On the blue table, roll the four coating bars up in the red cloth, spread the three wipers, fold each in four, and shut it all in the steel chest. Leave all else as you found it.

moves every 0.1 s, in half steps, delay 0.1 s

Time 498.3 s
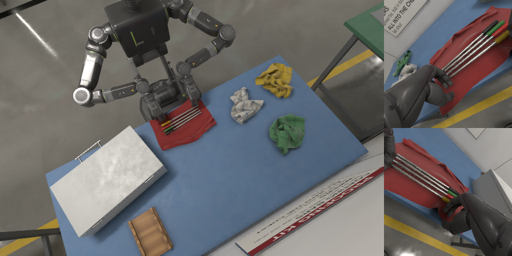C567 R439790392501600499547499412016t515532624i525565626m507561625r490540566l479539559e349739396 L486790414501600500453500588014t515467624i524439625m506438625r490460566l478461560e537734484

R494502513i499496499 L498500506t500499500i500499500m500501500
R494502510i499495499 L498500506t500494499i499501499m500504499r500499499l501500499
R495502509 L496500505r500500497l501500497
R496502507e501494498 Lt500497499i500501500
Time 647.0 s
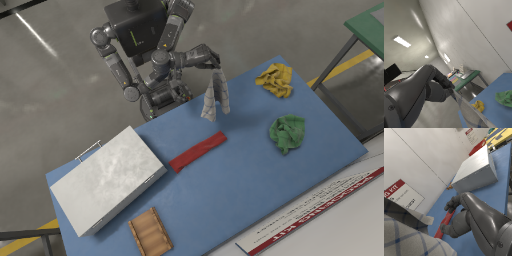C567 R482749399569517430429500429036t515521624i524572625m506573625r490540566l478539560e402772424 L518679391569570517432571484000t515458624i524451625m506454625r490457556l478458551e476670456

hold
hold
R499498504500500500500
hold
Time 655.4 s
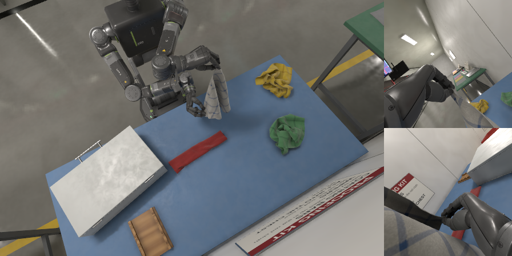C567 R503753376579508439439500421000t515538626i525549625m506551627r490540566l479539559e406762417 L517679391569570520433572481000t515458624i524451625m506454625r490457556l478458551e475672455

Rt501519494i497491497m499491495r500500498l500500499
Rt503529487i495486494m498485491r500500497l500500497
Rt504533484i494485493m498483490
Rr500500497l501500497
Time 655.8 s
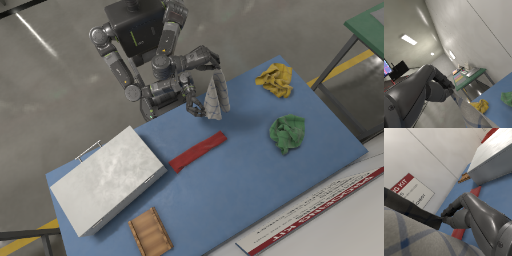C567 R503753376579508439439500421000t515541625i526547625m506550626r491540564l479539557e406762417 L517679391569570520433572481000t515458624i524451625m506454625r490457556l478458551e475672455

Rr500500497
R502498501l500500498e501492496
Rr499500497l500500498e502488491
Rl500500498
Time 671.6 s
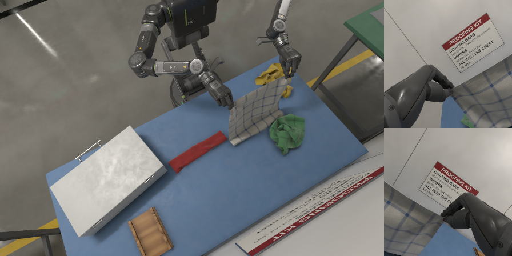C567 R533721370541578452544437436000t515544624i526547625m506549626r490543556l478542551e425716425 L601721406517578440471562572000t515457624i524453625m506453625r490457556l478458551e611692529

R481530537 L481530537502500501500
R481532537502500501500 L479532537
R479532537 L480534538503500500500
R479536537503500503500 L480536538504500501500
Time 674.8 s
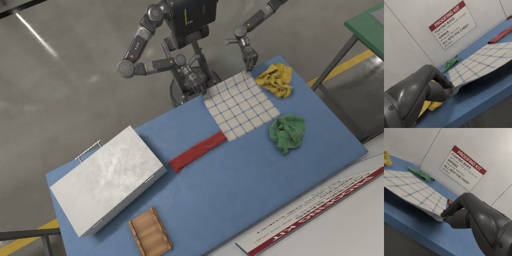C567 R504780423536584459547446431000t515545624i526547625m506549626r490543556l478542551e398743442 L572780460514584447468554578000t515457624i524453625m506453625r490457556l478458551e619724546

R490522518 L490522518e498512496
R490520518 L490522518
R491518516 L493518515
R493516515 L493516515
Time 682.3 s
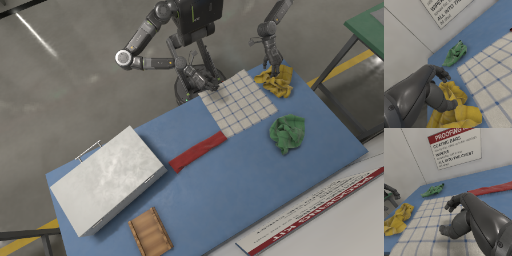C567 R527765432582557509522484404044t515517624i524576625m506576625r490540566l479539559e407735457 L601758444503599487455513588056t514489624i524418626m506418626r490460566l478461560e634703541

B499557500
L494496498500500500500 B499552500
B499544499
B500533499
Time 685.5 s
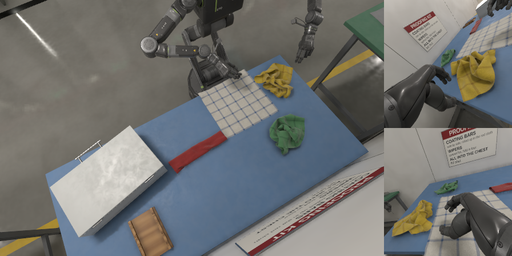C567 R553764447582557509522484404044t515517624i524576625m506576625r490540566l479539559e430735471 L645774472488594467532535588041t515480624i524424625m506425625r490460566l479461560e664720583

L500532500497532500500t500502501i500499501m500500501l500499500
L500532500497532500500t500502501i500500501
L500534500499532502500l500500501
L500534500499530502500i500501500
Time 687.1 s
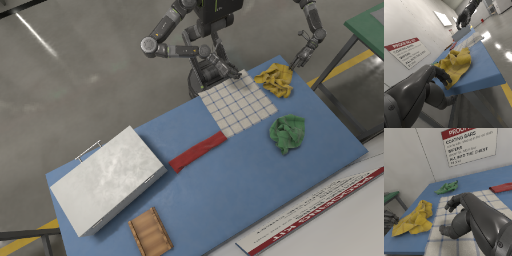C567 R553764447582557509522484404044t515517624i524576625m506576625r490540566l479539559e430735471 L646793472464584459556554563029t515475624i524432626m506431625r490460566l479461559e657746575

L502502504484500515500t500496500i500504500m500505500l500500501
L502500504484500513500t500496500i500503500e480540501
L502500504487500512500t500493498i499504499m500503499r500500499l500500499
Lt499500500i500501500m500501500r500499500l501500500
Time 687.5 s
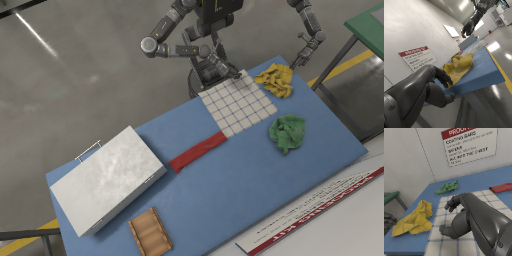C567 R553764447582557509522484404044t515517624i524576625m506576625r490540566l479539559e430735471 L646793473456574450550567555019t515470624i524437626m506437625r490460566l478461560e653754576

L500498500497500503500t500499500i500502500m500501500
Lt501494499i500504499m500503499r500500499l500500499
Lt500500501i500499500m500499500r500500501l500499500
Lt500502501m500499501r500500501l500500501
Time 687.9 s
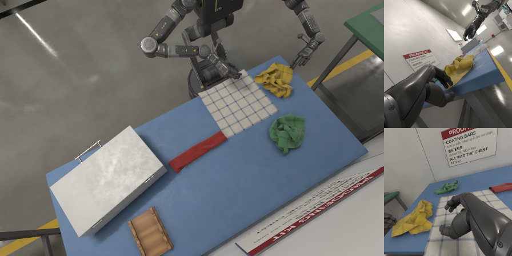C567 R553764447582557509522484404044t515517624i524576625m506576625r490540566l479539559e430735471 L646793473454572448548569554011t516466623i524439625m506439624r490460565l479461559e653755575

Ll500500501
hold
hold
L499492502t500502500i500498500m500497500e497506503
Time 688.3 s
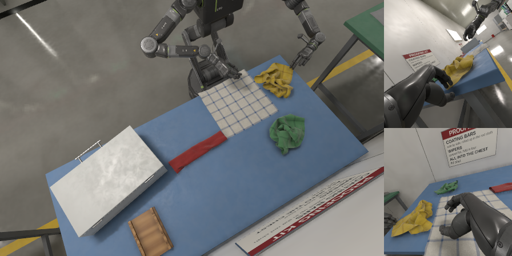C567 R553764447582557509522484404044t515517624i524576625m506576625r490540566l479539559e430735471 L646793473454572448548569554017t515469625i524437625m506437626r490460566l478461560e653755575

L497486503t500500499i500500499m500499500e498506506
L496486502503500497500t500505500i500495500m500495500e500500506
L496490499509500492500t500508500i500492500m500493500e505492504
L495494496513500488500e506490500
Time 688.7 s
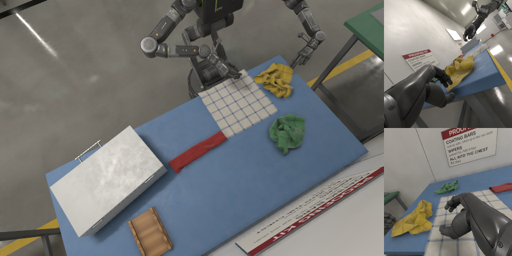C567 R553764447582557509522484404044t515517624i524576625m506576625r490540566l479539559e430735471 L646792473456575450550567556027t515474625i524432625m506432626r490460566l478461560e653755576

L494496495513500488500
L494498495513500488500
L495498496513500488500t500499500i500501500
L497498497512500489500t500499500i500501500
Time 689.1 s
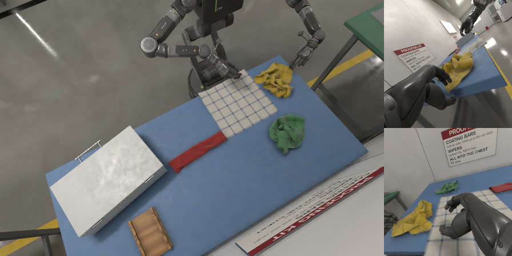C567 R553764447582557509522484404044t515517624i524576625m506576625r490540566l479539559e430735471 L645792472463583458555556562034t515478624i524429625m506429626r490460566l478461560e654752576

L498504499512500489500
L498508499512500489500
L498508499511500491500t500499500m500502500
L500506503503500497500t500498499m500502499
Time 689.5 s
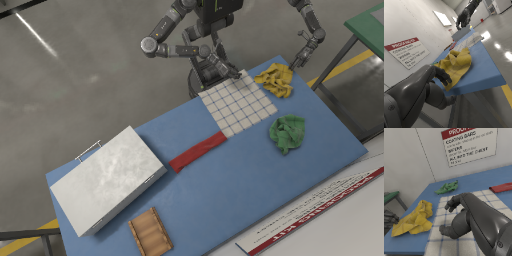C567 R553764447582557509522484404044t515517624i524576625m506576625r490540566l479539559e430735471 L645793472469588465559547566032t515477624i524429625m506429626r490460566l478461560e656749575

L503504505493500505500t500492499i500503500m500504499r500500498l500500499
L506506508485500514500t500497500m500504500r500501500l501500500
L508506509480500517500t500498500i500504500m500505500
L506506511479500519500t500498501i500504500m500505500r500500501
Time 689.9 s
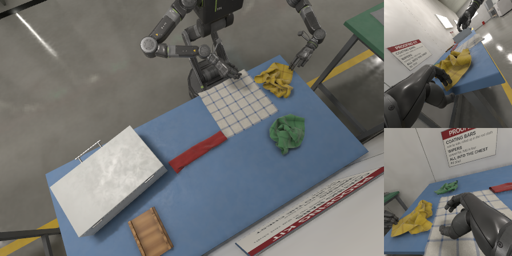C567 R553764447582557509522484404044t515517624i524576625m506576625r490540566l479539559e430735471 L646794473463583458555556562025t515472624i524432625m506431626r490460566l479461560e654753576

L505504510477500520500i500505500m500506499
L505504507483500517500t500499500i500502500m500503499
Lt501490497i499506499m500506498r500500498l500500498
Lt500499500i500502500m500503500r499500500l499500500
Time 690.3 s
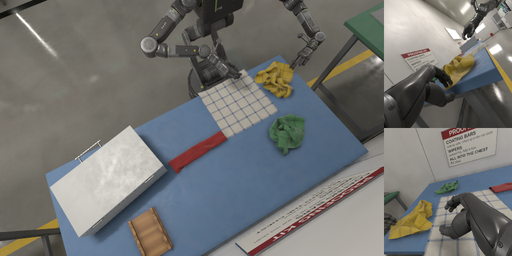C567 R553764447582557509522484404044t515517624i524576625m506576625r490540566l479539559e430735471 L646794473454573449548569554018t516468624i524436625m507435625r490460566l479461559e651758576

Lt500495499i500503499m500503499r500500499l500500499
Lt500491497i499506498m499505498r500500497l500500498
Lt499503501i500501500m500501500r500500501l500500501
Lm500501501l500500501
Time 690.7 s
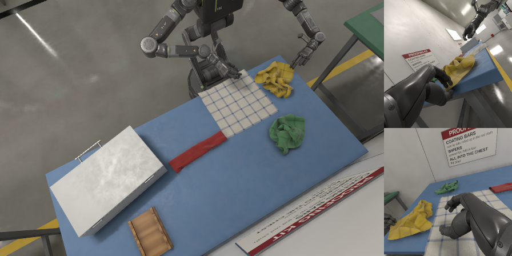C567 R553764447582557509522484404044t515517624i524576625m506576625r490540566l479539559e430735471 L646794473454573449548569554008t515461622i523438625m506437624r490460564l479461558e651758576

Lr500500502
Lt500501500
L499502502496500502500t501498500
L499500502492500506500t501492498i499504499m500504499r500499499e487522500
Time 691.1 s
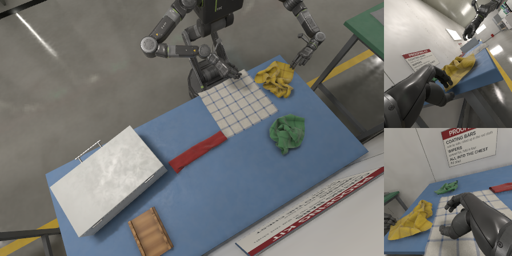C567 R553764447582557509522484404044t515517624i524576625m506576625r490540566l479539559e430735471 L647794474454572448548569554016t515467624i524437625m506436626r490460566l478461559e651758576

L499498502491500508500t500497500i500504500m500504500r500499500
L499494502495500506500t500497500i500505500m500505500
L500490503500500500500t500499501i500504500m500505500
L500486500505500497500t500497501i500505500m500506500
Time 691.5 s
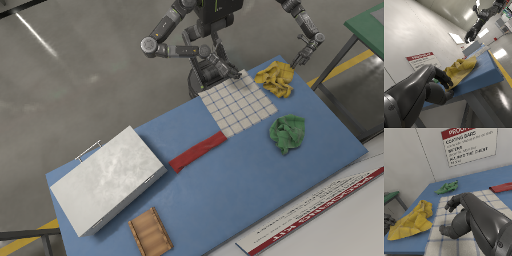C567 R553764447582557509522484404044t515517624i524576625m506576625r490540566l479539559e430735471 L646793474451568445546573551006t515463624i524442625m506442626r490459566l478461559e649761576

L500488500505500494500t500496500i500505500m500506500
L499492502503500497500t500495500i500505500m500506500
L499494502t500494500i500506500m500506500
Lt500494499i500506499m500507499
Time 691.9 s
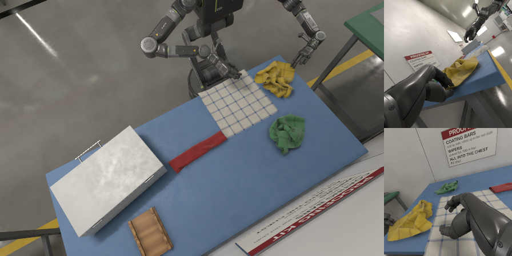C567 R553764447582557509522484404044t515517624i524576625m506576625r490540566l479539559e430735471 L646791474453571447547571553000t515461625i524447626m507447627r490459566l478461559e650759577

L500496500t500492499i500507498
L500496500t500487496i498507498m499508496r500500499
L500488500t501476490i496512495m498513492r500500497l501500497
L497476500t503464484i493517492m497519489
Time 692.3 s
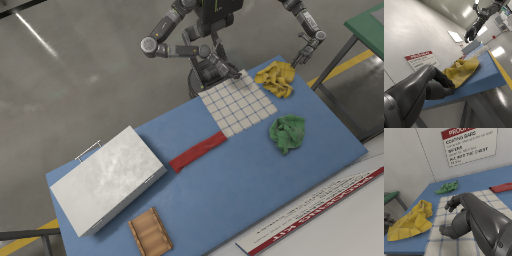C567 R553764447582557509522484404044t515517624i524576625m506576625r490540566l479539559e430735471 L646790474453571447547571553000t516460626i525449626m508449627r490459565l479461559e651759577

L496468499r500500497
L496464499i493515493r500500497l501500498
L497464500t503467485l500500498
L497466500t503467485r500500497l500500498
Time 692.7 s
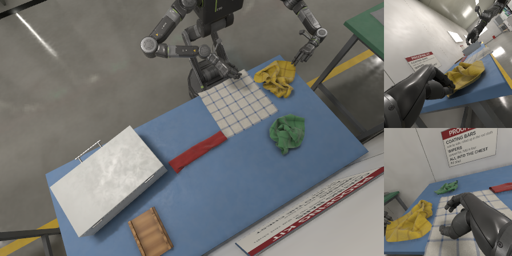C567 R553764447582557509522484404044t515517624i524576625m506576625r490540566l479539559e430735471 L646784473453571447547571553000t515457625i525450625m506451626r490459561l479461555e652757578

L497476500l500500498
Li494516493r500499497l500499498
Ll500499498
Lr499499498
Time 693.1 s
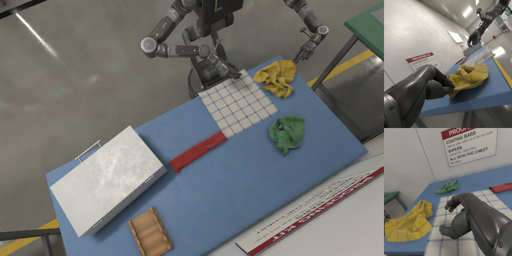C567 R553764447582557509522484404044t515517624i524576625m506576625r490540566l479539559e430735471 L646781473453571447547571553000t514457625i524450626m506451626r490459558l479460553e653756579

Lr499499498l500499499
Ll500499499
Lr500499499
Lr500499499l500499499
L498498499
hold
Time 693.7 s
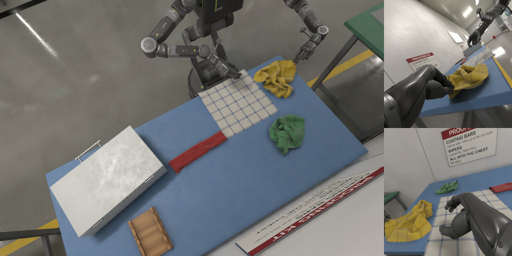C567 R553764447582557509522484404044t515517624i524576625m506576625r490540566l479539559e430735471 L646781473453571447547571553000t514457626i523450626m506451626r490457556l478458551e653756579

hold
hold
R503496503503502497500t500502500i500499500m500499500 L493468499501492498500
R507496504504504495500t500506499i500497499m500497499r500500499 L487440494501482498500
R510494506505504494500t500502500i500498500m500498500r499500500 L482424493501478498500i495517492
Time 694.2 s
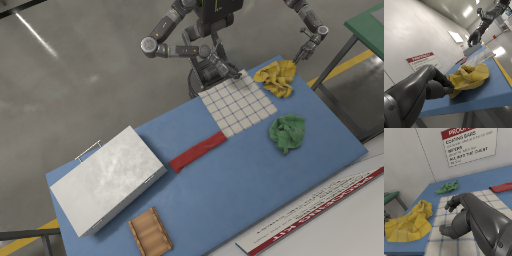C567 R554764447582556509521485403042t515518624i524576625m506576625r490540566l479539559e431736470 L645777472455571446546570555000t514457626i523450626m506452626r490457556l478458551e654754582

R509494505505504494500t500504500i500498500m500498500r500500499 L482426493504478498500
R509494505505506494500t500498500i500500501m500500501r500500501 L484424491504478498500
R509496505505506494500t500498500 L482426490501478498500
R509496505505504494500i500501500 L482426490501478498500e520446520
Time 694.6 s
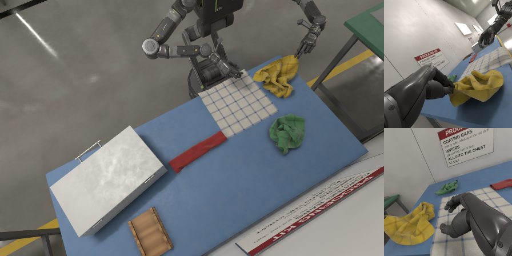C567 R556763448585552508517488402038t515521624i524574626m506574626r490540566l479539559e433738470 L642762470465573441537568563000t515457626i525450626m506452626r490457556l478458551e657746588

R509494505504504495500 L482426490503476497500
R509494505504506495500 L482426487504474498500
R510494506502508494500 L482432487504474498500
R509496505502508494500 L484438488503474500500
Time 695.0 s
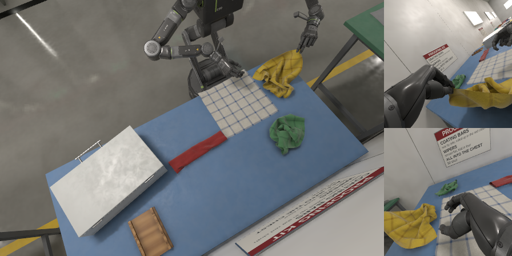C567 R558762449587549506513490401040t515519624i524575626m506574626r490540566l479539559e435741469 L639748468477575438527566570000t515457626i525450626m506452626r490457556l478458551e661732590

R507496504501508496500 L485444490503476500500
R507494504501508496500 L484446488503478503500
R509494505501508496500 L485442487504476501500
R509496505502508494500 L483438486503474500500
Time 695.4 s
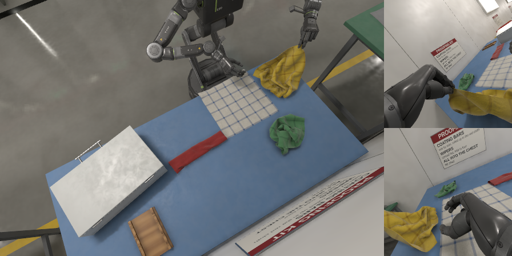C567 R560761450589546502507491401040t515519624i524575625m506574626r490540566l479539559e438744469 L636737465487577437515564575000t516457626i525450626m506452626r490457556l478458551e663724589

R510496504502508494500 L483432483503470500500
R512494505502508494500 L483432483503470500500
R512492508502510494500 L483430483503470500500e500486442
R512490508502510494500t500501500i500499500m500499499 L482432484503470500500
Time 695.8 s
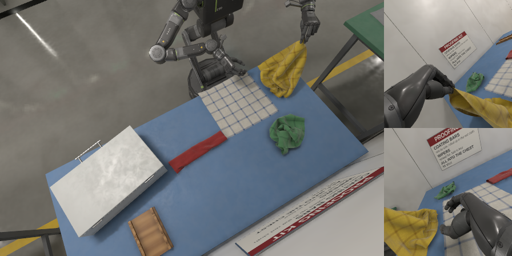C567 R562761450591542497501492400040t515519624i524575625m506574626r490540566l479539559e442749468 L633723462500578437500563578000t516457625i525449626m506453625r490457556l478458551e663723579

R512488508502510494500 L482436484503470500500
R513486509502510491500 L482440484503470500500
R513486509502512491500 L485442484503470500500
R514484512502512491500e534518495 L486444485503470500500
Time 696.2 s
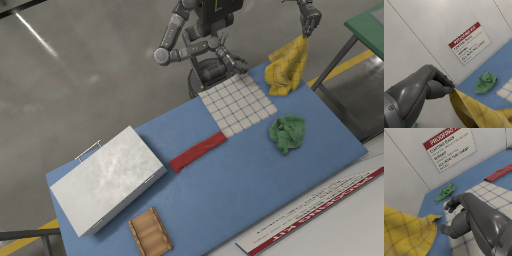C567 R565758452592538491493494400038t515520624i523574625m506573625r490540566l479539559e448754468 L630711459513579440483561577000t516457625i525449626m506453625r490457556l478458551e662718564

R514482512502510491500e534516495 L485444487503470500500i493517492
R515480513502510491500 L483444486500470500500
R514482512504512493500 L483446486500470500500
R514482512504512493500 L486444485503470500500
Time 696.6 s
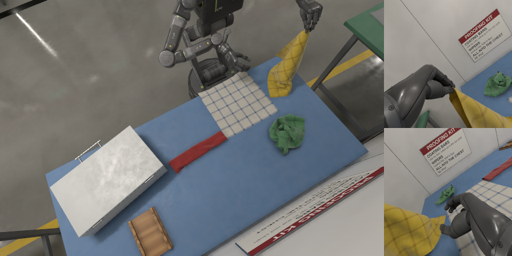C567 R568755453593533485485497401038t515520624i523574625m506573625r490540566l479539559e455758467 L628700455524580445467560573000t517456625i526450626m506453625r490457556l478458551e657710550

R516486512502512491500 L488446487503470500500i492516493
R518488513502512491500 L486450488503470500500e462444446
R517492514501510493500 L488452490502472501500
R518494516498510496500 L489454491500472500500
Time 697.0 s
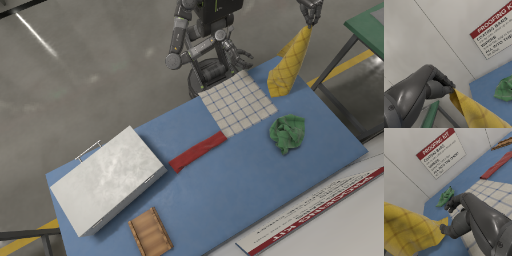C567 R572752455593528477476500403038t515520624i523574625m506573625r490540566l479539559e464763467 L626689453535581453452559565000t517456625i527451625m506453625r490457556l478458551e649699538

R521498515498510499500 L491458492500472500500
R521500515500510497500 L491458492500472500500
R521502515498510496500e546518505 L491460492502472501500
R519502514498510496500 L491464495502474501500
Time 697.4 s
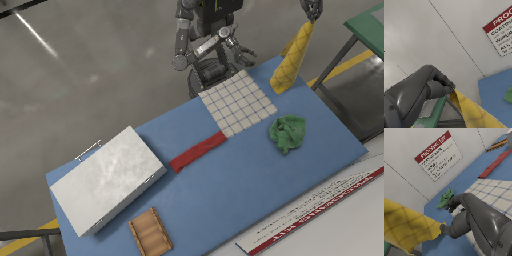C567 R576752458592525471470500405038t515520624i523574625m506573625r490540566l479539559e473768469 L624681451542582461440558555000t517456625i527451625m506454625r490457556l478458551e640691530

R512500510 L494476498501484498500
hold
L500496503500498500500
hold
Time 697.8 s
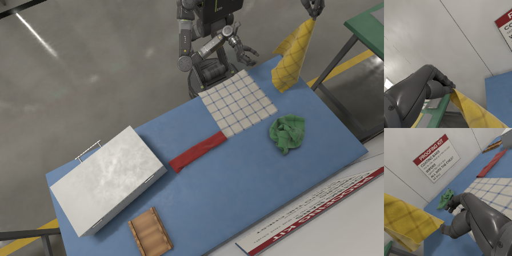C567 R578752459591524467466500406038t515520624i523574625m506573625r490540566l479539559e477769470 L623678450546582466435557549000t517456625i527451625m506454625r490457556l478458551e636688527

hold
hold
hold
hold
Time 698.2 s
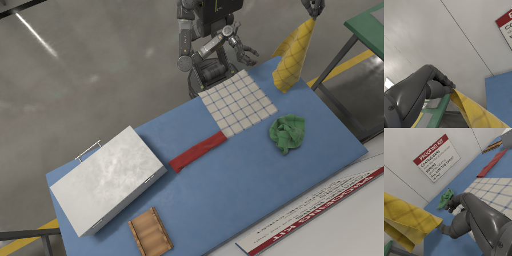C567 R578752459591524467466500406038t515520624i523574625m506573625r490540566l479539559e477769470 L623677450546582466434557549000t517456625i527451625m506454625r490457556l478458551e636688527

R499496504
hold
hold
hold
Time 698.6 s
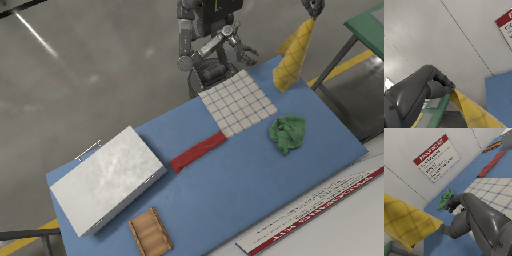C567 R578752459591524467466500406038t515520624i523574625m506573625r490540566l479539559e477769470 L623677450546582466434557549000t517456625i527451625m506454625r490457556l478458551e636688527

hold
hold
hold
hold
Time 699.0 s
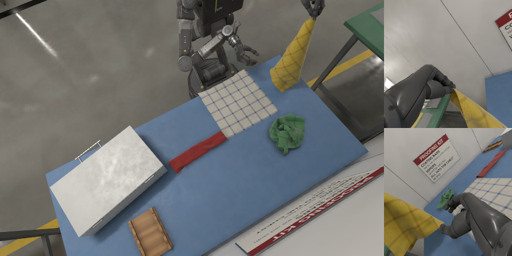C567 R578752459591524467466500406038t515520624i523574625m506573625r490540566l479539559e477769470 L623677450546582466434557549000t517456625i527451625m506454625r490457556l478458551e636688527

hold
hold
hold
hold
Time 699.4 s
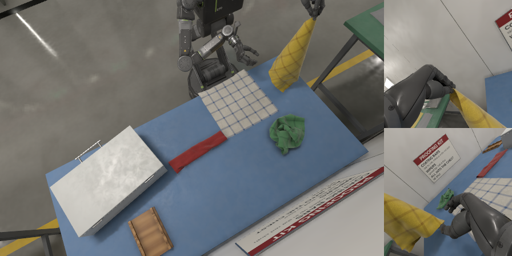C567 R578752459591524467466500406038t515520624i523574625m506573625r490540566l479539559e477769470 L624677450546582466434557549000t517456625i527451625m506454625r490457556l478458551e636688527

hold
hold
hold
hold
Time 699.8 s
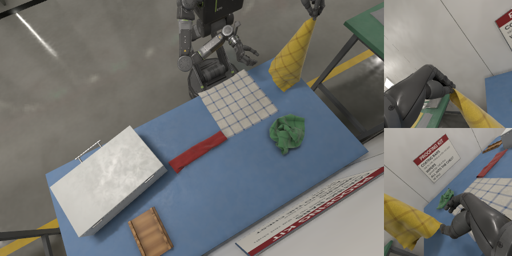C567 R578752459591524467466500406038t515520624i523574625m506573625r490540566l479539559e477769470 L624677450546582466434557549000t517456625i527451625m506454625r490457556l478458551e636688527

hold
hold
hold
hold
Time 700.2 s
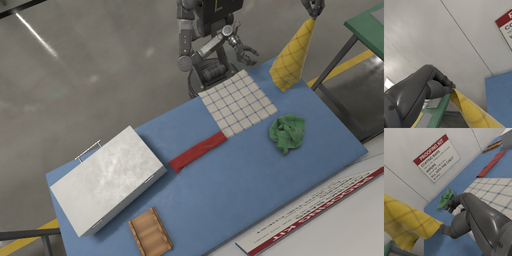C567 R578752459591524467466500406038t515520624i523574625m506573625r490540566l479539559e477769470 L623677450546582466434557549000t517456625i527451625m506454625r490457556l478458551e636688527

hold
hold
hold
hold
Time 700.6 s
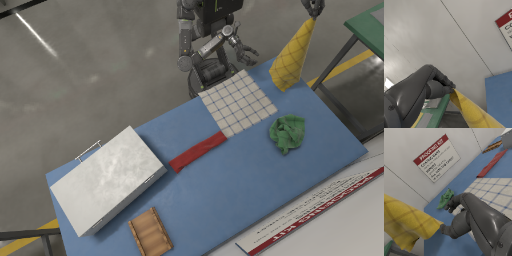C567 R578752459591524467466500406038t515520624i523574625m506573625r490540566l479539559e477769470 L623677450546582466434557549000t517456625i527451625m506454625r490457556l478458551e636688527

hold
hold
hold
hold
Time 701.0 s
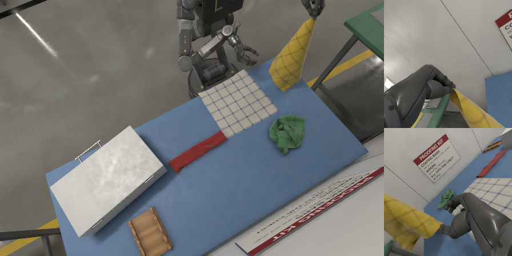C567 R578752459591524467466500406038t515520624i523574625m506573625r490540566l479539559e477769470 L623677450546582466434557549000t517456625i527451625m506454625r490457556l478458551e636688527

R500498503i500499500 L500498503498498499500
R509498508500502500500t500502500i500498500m500499500r500500499 L500498503498490496500
R518498516498504499500t500507499i500496499m500497499r500500498l500500499 L500500503498480496500e481486489
R524498518498506499500t500501500i500499500m500499500r500500499l500499500 L500500500497474495500e474462496
R521496518498506499500i500501500r500500501l500500501e543524521 L503498500498474493500e471444506
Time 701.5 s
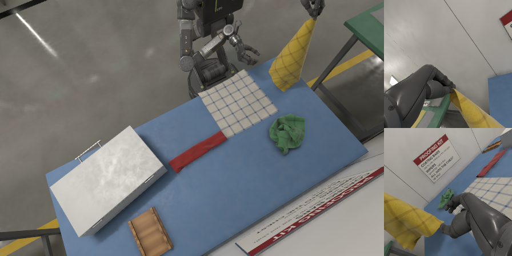C567 R580752461591524466465500406032t515524624i523571625m506571624r490540565l479539559e482771471 L624678450551581470431559542000t517456625i527451625m506454625r490457556l478458551e633685526

R521496518500506497500m500501501r500500501e542528528 L503498503498474493500e467434511
R523498520500506497500e539526531 L503498503497474495500e461438509
R523496520498506499500e539520528 L502498501497474495500e455442503
R523496520498506499500e538520533 L503500500498474493500e450450499
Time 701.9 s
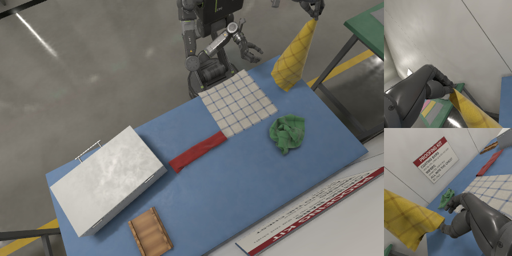C567 R585752464590522462461500408035t515522624i524572625m506572625r490540566l478539560e490776477 L625678450559578478428563528000t517456625i527451625m506454625r490457556l478458551e625672528

R524496518500506497500e540524537 L503500500498472493500e446458495
R526496519500506497500 L503498500497472495500e444466491
R529496522498508499500 L504498498497474495500e444474489
R534496524497510497500 L504498498500474494500e442482484
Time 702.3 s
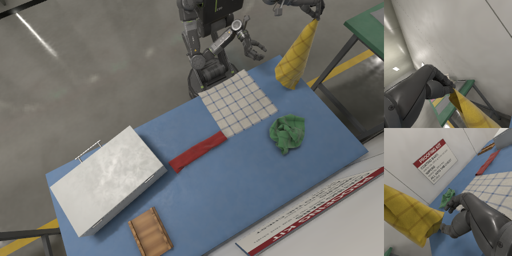C567 R590751467588521458457500410036t515522624i524572625m506572625r490540566l478539560e499779483 L626678450566575489426567512000t517456625i527451625m506454625r490457556l478458551e614665526

R539498526497512497500 L505500497500474494500e440490480
R539496526500512497500 L505500497500474494500e440496477
R540494527500512497500e562488520 L507500498500474494500e441504473
R540494527498512499500e563476507 L507500498501474496500e441514470
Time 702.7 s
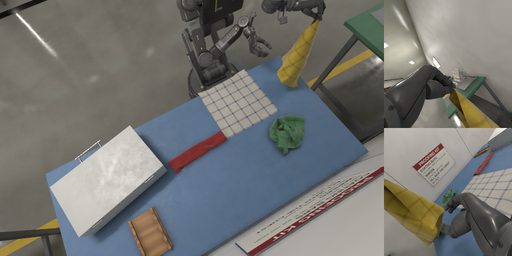C567 R598751472585519450449500414036t515522624i524572625m506572625r490540566l478539560e511779488 L628679449570572502428570499000t517456625i527451625m506454625r490457556l478458551e602664522

R542496525498512499500e562468501 L505500497501472496500e441522467
R536496523498512499500e557468502 L505500497500474494500e445530466
R523496517e536478502 L501498498
L499498502
